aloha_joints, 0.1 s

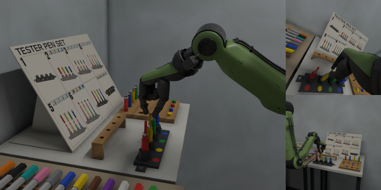R joints -5 11 129 -81 18, 449 -214 966, 11 0 -99, 97 -22 11, 2, tips 15 35 125, 15 60 126, 7 44 65, -10 42 58. Torso joints 812. Camera 269 366 1208, 31 -90 -31, -94 -34 3
[-0.089, 0.194, 2.243, -1.419, 0.318, 0.02, 0.015, 0.035, 0.125, 0.015, 0.060, 0.126, 0.007, 0.044, 0.065, -0.010, 0.042, 0.058, 0.812]

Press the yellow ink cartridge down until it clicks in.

[-0.163, 0.213, 2.302, -1.312, 0.297, 0.10, 0.015, 0.029, 0.125, 0.015, 0.065, 0.126, 0.007, 0.043, 0.071, -0.010, 0.041, 0.063, 0.812]
